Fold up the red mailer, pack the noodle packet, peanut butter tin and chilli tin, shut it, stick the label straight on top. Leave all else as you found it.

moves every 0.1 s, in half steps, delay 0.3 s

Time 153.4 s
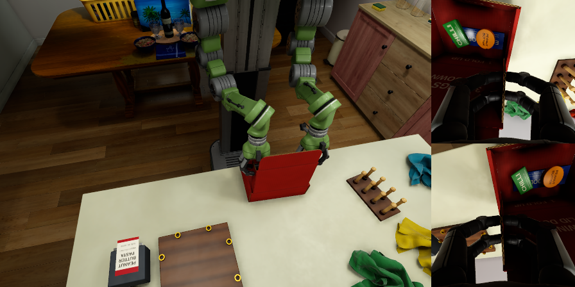C552 R533689361501597476600499500000t518492630i518506630m482507631r482492631e505654443 L585688369505597477596502528000t518508630i518494630m482494631r482508631e588652457

R492526536459494497500 L498524535460506492500
R491528532459490499500 L499526533462510488500
R490530528460488501500 L501528528461510486500
R490532526460490503500 L500530526461510486500
R490536524458490503500 L500532524462510488500
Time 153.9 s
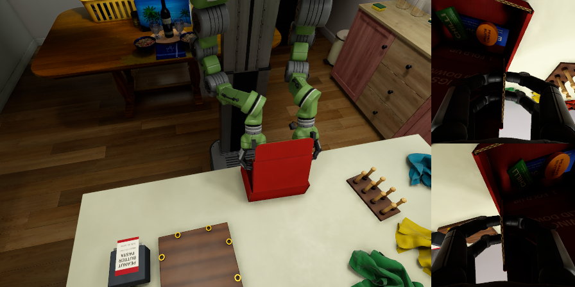C552 R532693368504586449600492495000t518492630i518506630m482507631r482492631e497665464 L584693376510586449594508533000t518508630i518494630m482494631r482508631e590662480

R491534520462490502500 L500530522464508488500
R493528517470492501500 L501526518470506491500
R496518511480496499500 L500516510481504495500
R499510504 L501506504491502497500t500493496m500516488
L500500500
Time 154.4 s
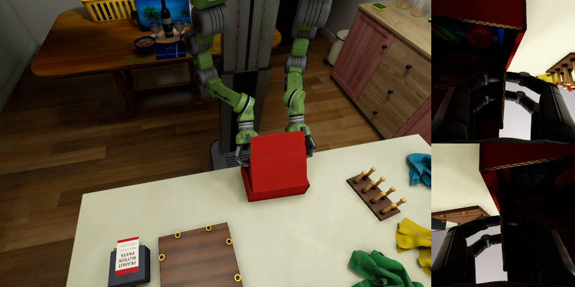C552 R531700373509563423600494507000t518492630i518506630m482507631r482493631e484671486 L584700381513563424597506522000t518508630i518494630m482493631r482508631e596668503

hold
hold
hold
R498502500
L500500498
